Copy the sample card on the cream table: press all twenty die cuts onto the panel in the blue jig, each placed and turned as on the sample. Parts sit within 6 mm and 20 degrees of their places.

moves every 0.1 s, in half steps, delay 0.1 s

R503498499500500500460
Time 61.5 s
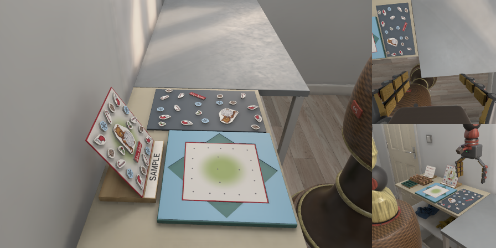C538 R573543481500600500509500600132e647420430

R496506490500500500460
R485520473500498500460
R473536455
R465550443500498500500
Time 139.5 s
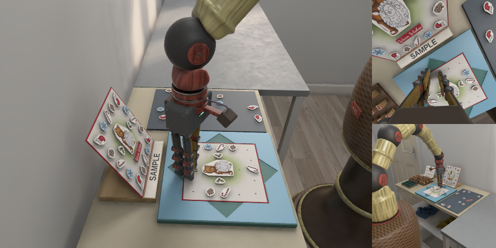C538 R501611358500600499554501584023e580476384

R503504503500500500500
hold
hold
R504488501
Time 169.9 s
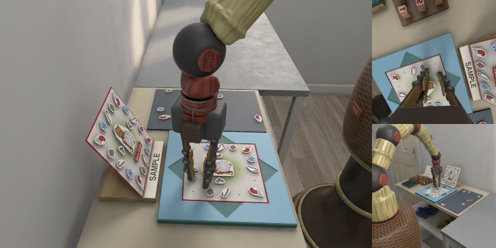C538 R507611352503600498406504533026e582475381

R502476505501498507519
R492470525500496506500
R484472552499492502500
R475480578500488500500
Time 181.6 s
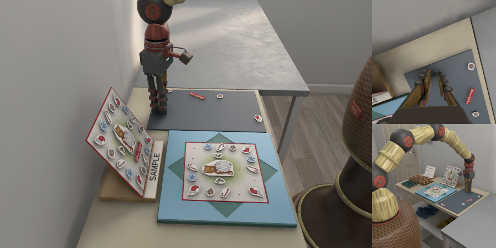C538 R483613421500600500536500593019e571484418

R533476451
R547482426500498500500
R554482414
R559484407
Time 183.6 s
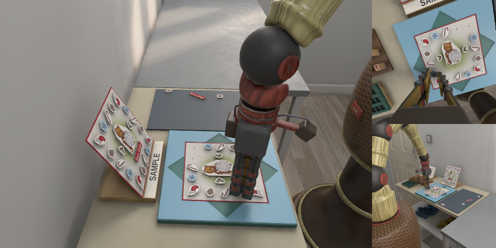C538 R529609342500600499532501595019e594464375

hold
R502504501
R503512499500498500500
R504514501
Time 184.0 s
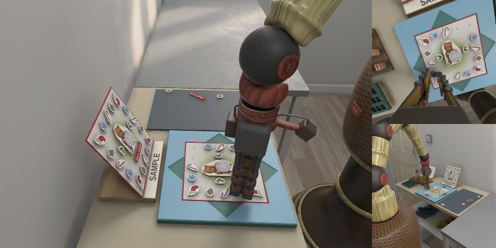C538 R529609342500600499532501595019e594464375

R502510501499500502510
R501504503499500502508
hold
hold
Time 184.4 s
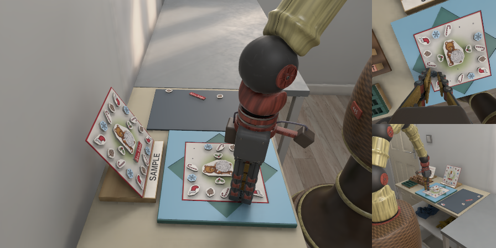C538 R529612342500600499531501595019e593466375

hold
hold
hold
hold
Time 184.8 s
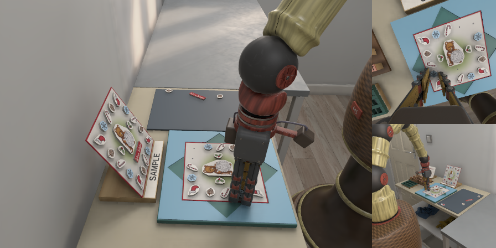C538 R529612342500600499531501595027e593466375

hold
R504488501
R501480498
R493482486
R486494475
R489506478
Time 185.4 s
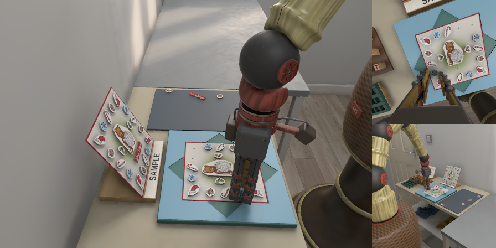C538 R528610341499600499531501595027e594465375

R495512491
hold
hold
R503488503
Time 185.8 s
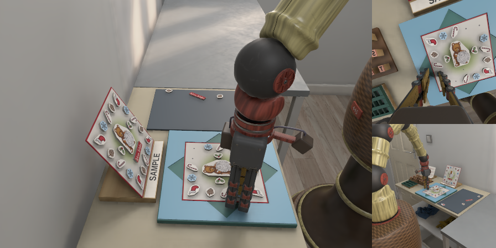C538 R526611338500600499531501595027e593467373

R501476507500500500507
R501470530500502500500
R504478560498506499500
R506484588498508499500
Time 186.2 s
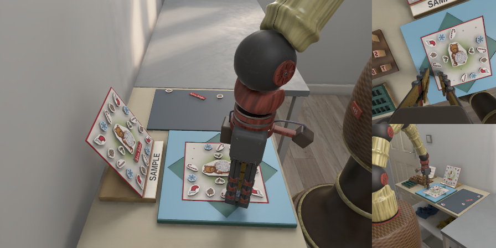C538 R526608340500600500531500595027e594465374

R504484603500510500500
R504486609500510500500
R504490607500510500500
R504490607502508501500
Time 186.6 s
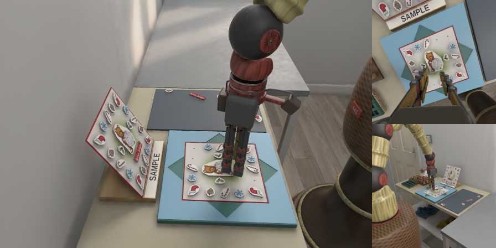C538 R527606360500600498538502593034e594459386

R504490609502510501500
R506494610503510499500
R504496609503510499500
R504498609503510499500
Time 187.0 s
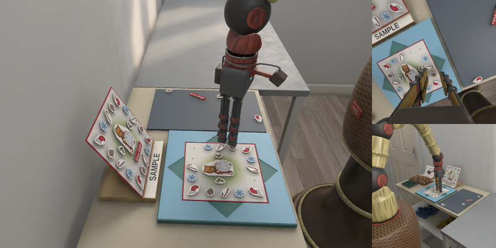C538 R527605382500600498544502590034e595456397

R504500609502510501500
R504502609502508501500
R504504609502508501500
R506506610501510498500
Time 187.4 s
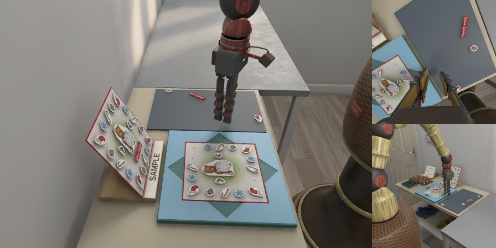C538 R528605404500600499550501587034e594455409

R506508610501510498500
R506510610502510501500
R504510603502510501500
R504508581
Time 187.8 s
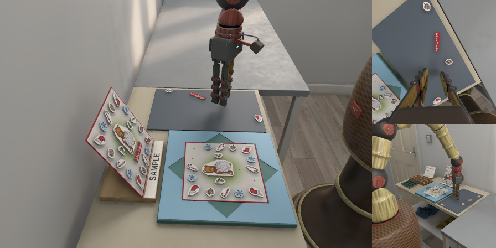C538 R528608427500600498556501583034e593456421

R502504555502504501500
R502502527
hold
hold
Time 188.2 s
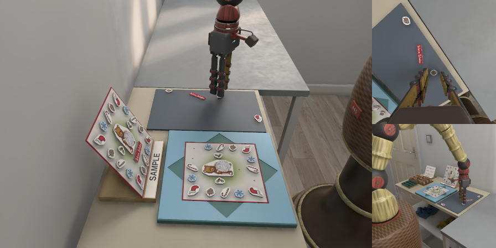C538 R529609439500600498559501581034e593458428

hold
hold
hold
R502508501
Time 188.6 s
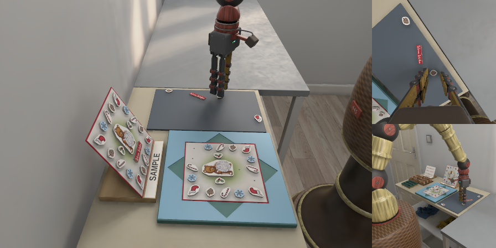C538 R529609439500600499559501581034e593458428

R502518501
R503522499
R500514500500500500482
R502506501
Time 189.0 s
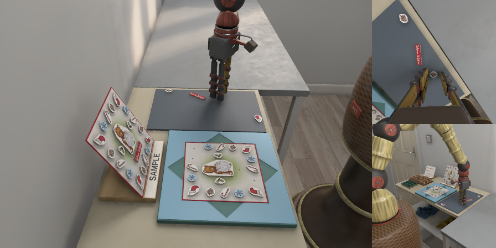C538 R529613439500600499559501581034e591460428

hold
hold
R502498501
R502498501
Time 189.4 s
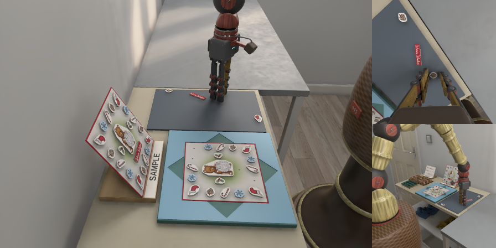C538 R529614439500600499559501581029e591461428

hold
hold
hold
R502480501
R503464497500496500500
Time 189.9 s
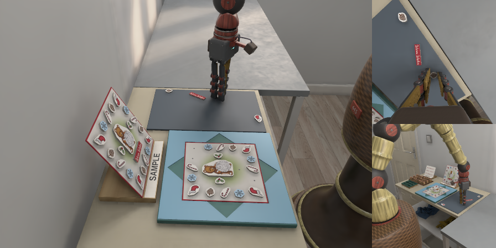C538 R529614439500600499559501581021e591461428

R504462474500482500500
R509476445500466500500
R511484418500450500500
R512486401500438500500
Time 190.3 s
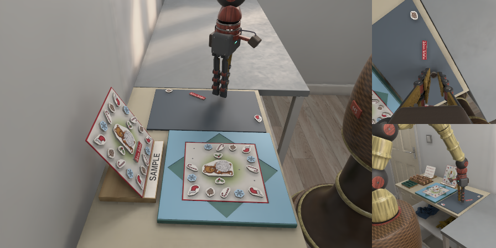C538 R529608434500600499548501588021e594457425

R512484395499434502500
R514486396497434501500
R513488397497434501500
R513492397498432499500
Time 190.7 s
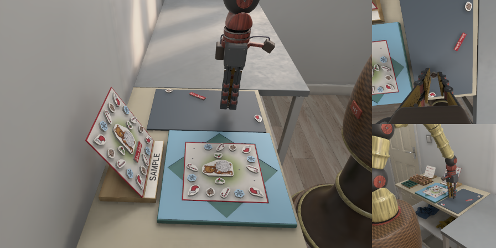C538 R531606413499600500505500600021e596454413

R511494397498432499500
R512496395498434499500
R514498396497434501500
R513500397497434501500
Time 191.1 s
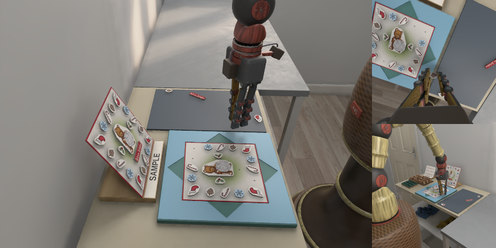C538 R533605391500600500459500591021e597453402

R513502397498434499500
R513506397498434499500
R513508397497432501500
R513508402497436501500
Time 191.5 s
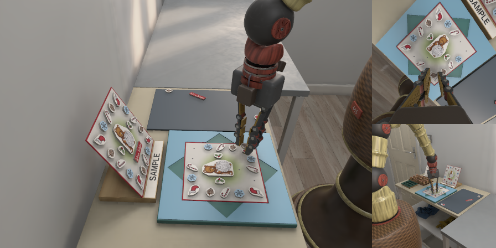C538 R536606370500600500421500562021e598455390

R512506423497454501500
R507504449498476499500
R506502479
R502498494498498499500
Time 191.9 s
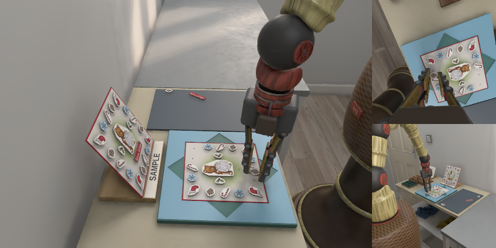C538 R538609353500600500405500532021e599458381

hold
hold
R501504503499506502500
R503512503499512502500
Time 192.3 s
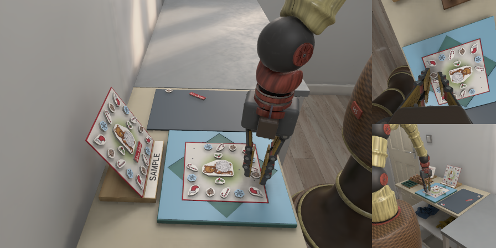C538 R538609352501600499405501531021e598458380

R503514503
R504510501500504500510
R502504501500500500507
hold
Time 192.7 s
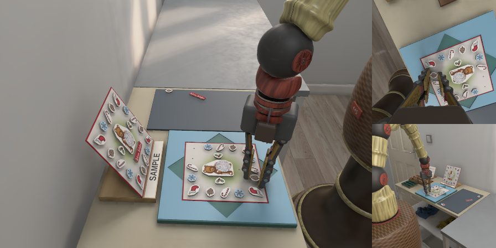C538 R538612352500600499407500537021e597460380

hold
hold
hold
hold
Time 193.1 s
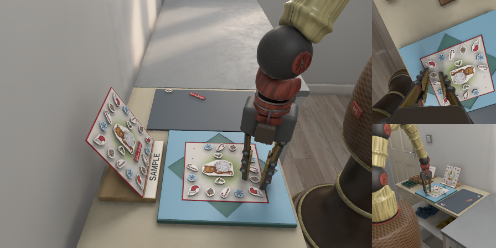C538 R538612352500600499407500536028e597460380

hold
R502488501
R506482500
R519484495
R532494489
R526504489
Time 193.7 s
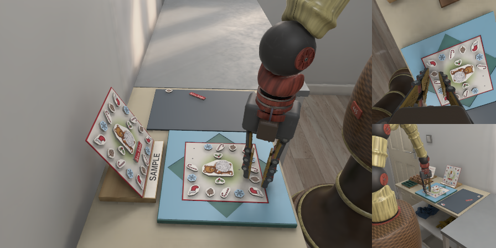C538 R539610352500600499407500536028e599459380

R512510496
R503510503
hold
hold
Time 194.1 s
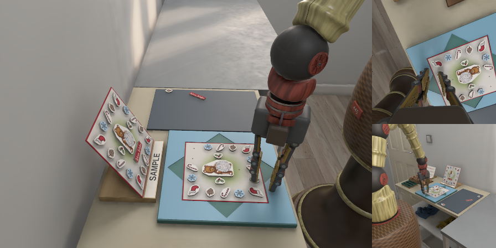C538 R542611350499600499407500536028e600459379

hold
R504488501
R506474507499500497504
R507468531498496499500
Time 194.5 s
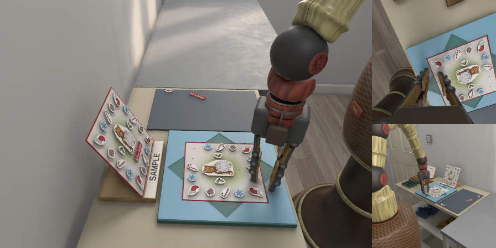C538 R542611350500600499407500536028e600459379

R512474561500492500500
R517478591500490500500
R520482607500486500500
R522488617500484500500
